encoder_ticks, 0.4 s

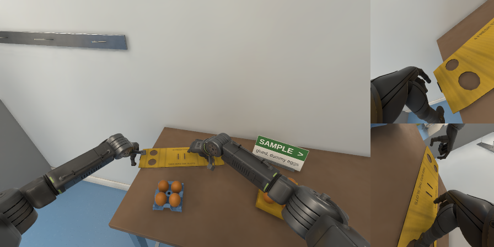R joints 59 14 -66 65 53 -45 -33, 662 2 19, 42 -12 -90, 34 94 3, 61, tips 13 -11 103, 13 89 104, 5 37 62, -9 33 55, -18 33 50. L joints 51 47 -59 87 35 -62 51, 618 284 14, 3 1 -100, -98 -17 -3, 38, tips 13 -5 96, 13 -74 97, 5 -37 62, -8 -34 55, -18 -33 50. Torso joints 732. Base. Camera 142 10 569, 81 8 -58, 10 -100 0
2720,2207,1302,2787,2650,1537,1675,61,13,-11,103,13,89,104,5,37,62,-9,33,55,-18,33,50,2624,2580,1373,3043,2444,1342,2634,38,13,-5,96,13,-74,97,5,-37,62,-8,-34,55,-18,-33,50,732,0,0,2048

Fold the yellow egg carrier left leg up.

2705,2194,1299,2750,2653,1567,1653,61,13,-10,103,13,89,104,5,36,63,-9,33,55,-18,33,50,2606,2554,1374,3044,2366,1322,2717,39,13,-4,96,13,-74,97,5,-37,62,-8,-33,55,-18,-33,50,732,0,0,2048
